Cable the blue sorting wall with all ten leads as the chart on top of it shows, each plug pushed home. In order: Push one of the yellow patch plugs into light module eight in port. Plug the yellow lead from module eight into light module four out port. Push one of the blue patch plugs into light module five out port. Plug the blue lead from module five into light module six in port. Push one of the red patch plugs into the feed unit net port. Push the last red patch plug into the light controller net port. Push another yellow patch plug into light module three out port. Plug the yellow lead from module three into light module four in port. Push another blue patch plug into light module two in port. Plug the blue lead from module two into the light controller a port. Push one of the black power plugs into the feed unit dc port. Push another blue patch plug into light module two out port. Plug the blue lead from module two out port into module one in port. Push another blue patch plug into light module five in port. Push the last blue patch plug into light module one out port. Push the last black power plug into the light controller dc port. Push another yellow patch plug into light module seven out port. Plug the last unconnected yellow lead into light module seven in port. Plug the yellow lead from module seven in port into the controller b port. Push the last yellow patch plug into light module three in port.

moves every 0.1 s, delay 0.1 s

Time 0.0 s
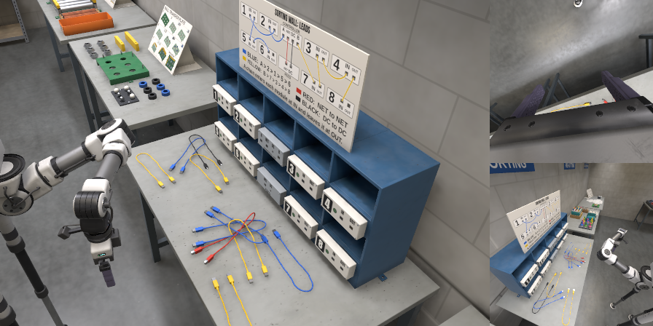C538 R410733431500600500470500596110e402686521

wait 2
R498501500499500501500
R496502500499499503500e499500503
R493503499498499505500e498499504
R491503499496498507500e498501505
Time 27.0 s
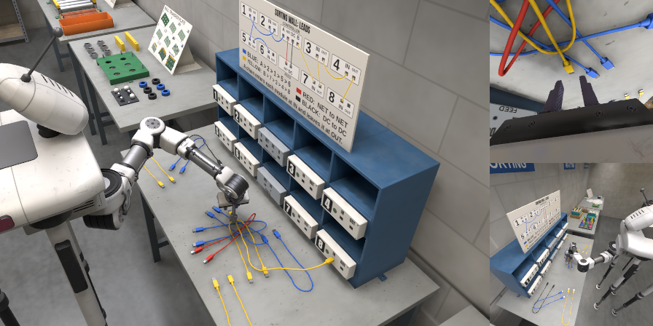C538 R488783542488587548403500476032e419709559

hold
hold
hold
R500501496498500500500
R501500493497500500500
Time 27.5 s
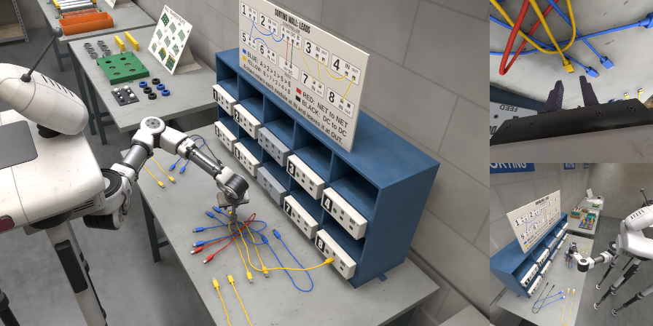C538 R488783542488586549403500476032e420708559

R501500493497500500500e500498500
R501500496
hold
R500500499
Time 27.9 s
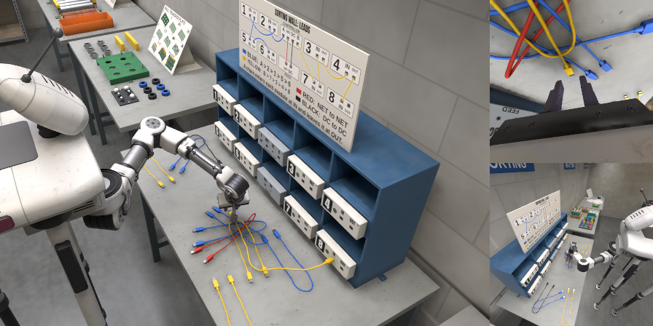C538 R488783540488588546403499476032e420708559

hold
hold
R500500500500500499492
hold
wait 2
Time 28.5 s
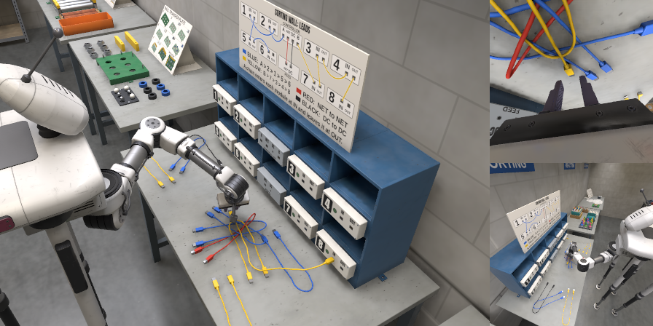C538 R488783540489588546403500476032e420708559

hold
hold
R500504500499498500500
R501511499499494500500
R501515499500493500500
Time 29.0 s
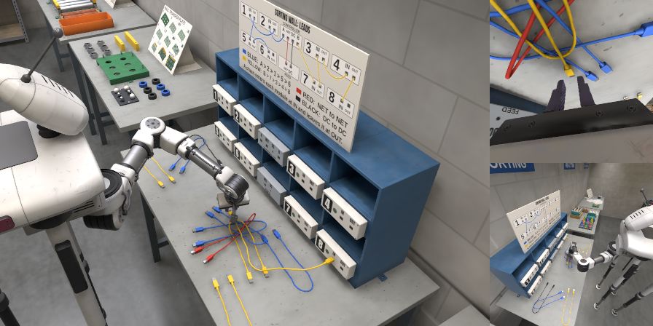C538 R488784540488588545403500475024e420709559

R501515499500495500500
R500513500
R500512500500499499500
R500509500
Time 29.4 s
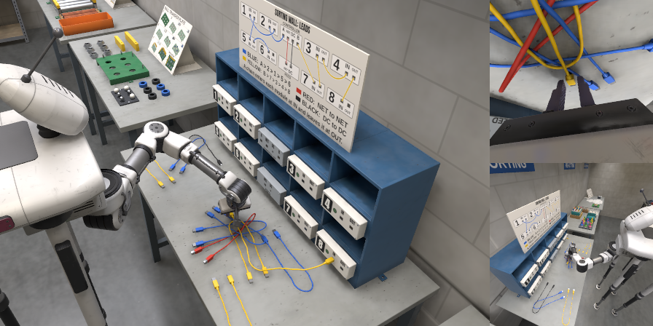C538 R488790539485589544405500469024e422713558

hold
hold
R500502500500500500476
hold
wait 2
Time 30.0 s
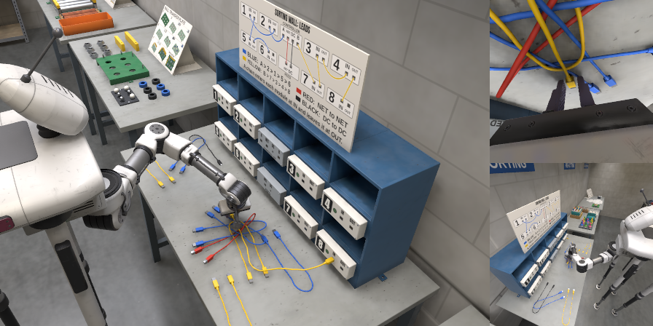C538 R488791539486588545405501468024e422714558

R501502500499500500500
R501502500
hold
hold
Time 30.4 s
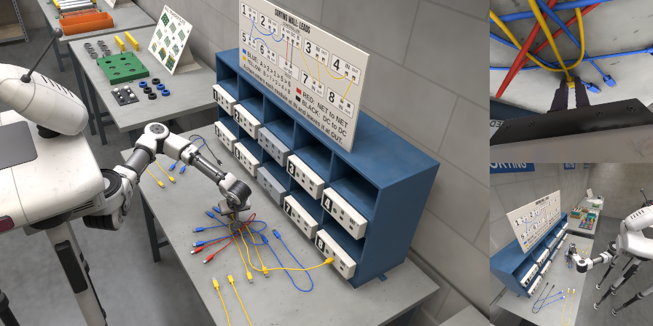C538 R488791539485588544405500468014e422714558

R501491500
R502480498500501500500e498485500
R506468492501504500500e505479497
R514462483501508500500e513477494
R524463470502513500500e525479490
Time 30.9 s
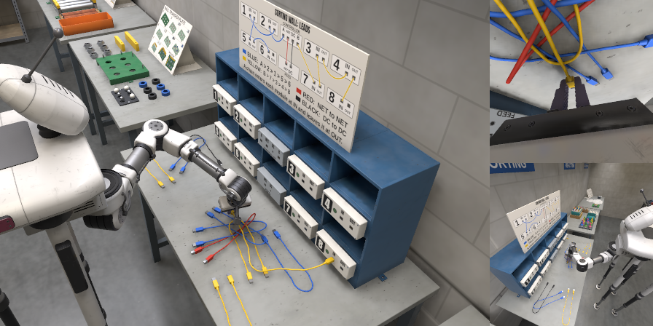C538 R489784538486588545405500470014e422710558

R532469459503518501500e539469481
R536471453504521501500e544467476
R538471452504522500500e542473474
R537471452503521500500e538483475
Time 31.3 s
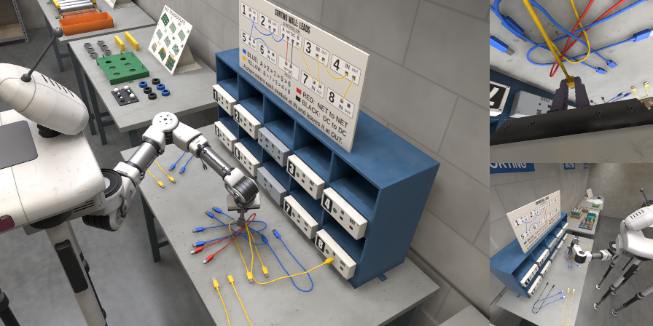C538 R501770523496586550400500492014e436698551

R538472453503521499500e535487475
R538472453503521499500e533487473
R538472453503521499500e530487473
R537471453503521499500e528486471
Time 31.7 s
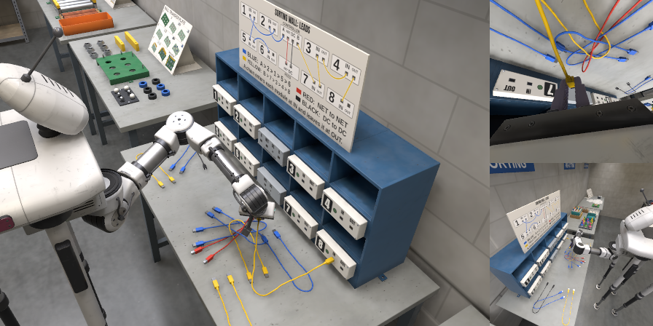C538 R516759504512584553402500522014e451692541

R537471453503522498500e527495473
R537471453503522498500e525497474
R537472453502521498500e522494473
R538471453502521498500e520491471
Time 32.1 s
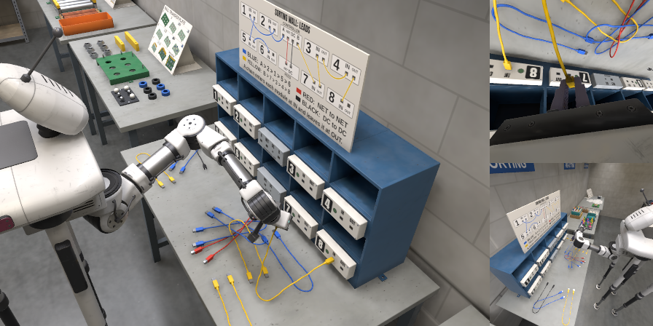C538 R531747485529582550413500550014e462689530

R537471453503521497500e518492471
R537472454503521497500e517492471
R537473455502521497500
R537476463501519497500
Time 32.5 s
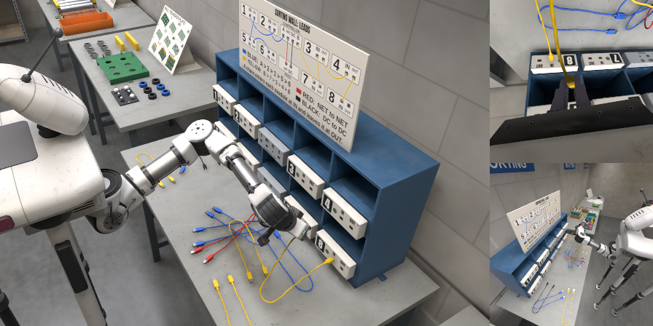C538 R546736466545579542431500573014e470686517

R537481474501515497500
R537487490501510498500
R534492501500506499500
R527497508
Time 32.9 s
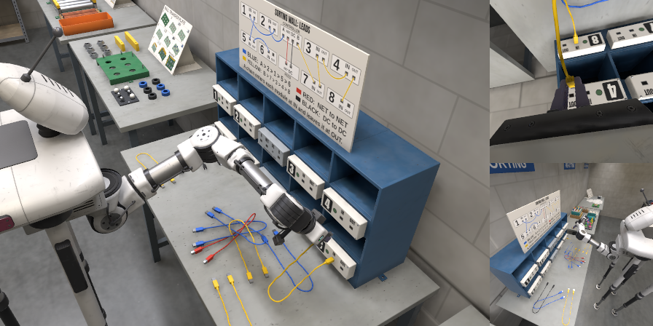C538 R561727455555577533449500586014e475686509

R519499509500501499500
R511500506
R505500503
hold
